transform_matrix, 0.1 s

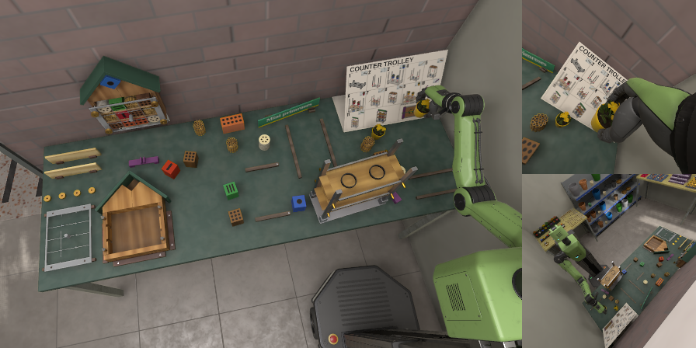R 689 -134 295, 8 -3 -100, 99 10 8, 45, tips 15 17 124, 24 77 126, 6 76 125, -10 38 60. Base. Camera 39 514 1381, 38 -3 -92, -10 -100 -1
matrix: -0.098 0.992 0.084 0.689 0.994 0.101 -0.029 -0.134 -0.037 0.081 -0.996 0.295; gripper: 0.045; thumb: 0.015 0.017 0.124; index: 0.024 0.077 0.126; middle: 0.006 0.076 0.125; ring: -0.010 0.038 0.060
base: 0.000 0.000 0.000

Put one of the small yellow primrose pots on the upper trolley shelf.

matrix: -0.089 0.990 0.111 0.693 0.996 0.091 -0.019 -0.133 -0.029 0.108 -0.994 0.339; gripper: 0.030; thumb: 0.015 0.026 0.123; index: 0.023 0.071 0.125; middle: 0.006 0.072 0.124
